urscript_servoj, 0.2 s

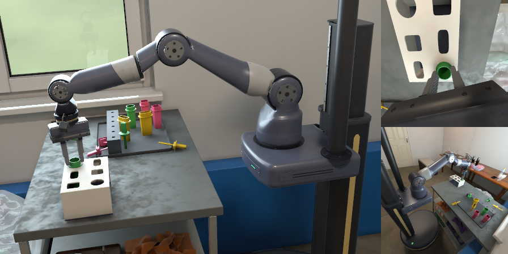R joints 2 69 32 0 80 -107, 711 -23 111, -2 0 -100, 97 25 -2, 32. Torso joints 518. Base. Camera 588 1259 683, -17 -92 -36, -98 20 -4
servoj([0.0365, 1.2123, 0.5520, 0.0040, 1.3973, -1.8591])
rq_move(180)
set_torso([0.518])
set_base([0.000, 0.000, 0.0000])

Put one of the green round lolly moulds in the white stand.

servoj([0.0362, 1.2137, 0.5489, 0.0036, 1.4001, -1.8587])
rq_move(153)
set_base([0.000, 0.000, 0.0006])
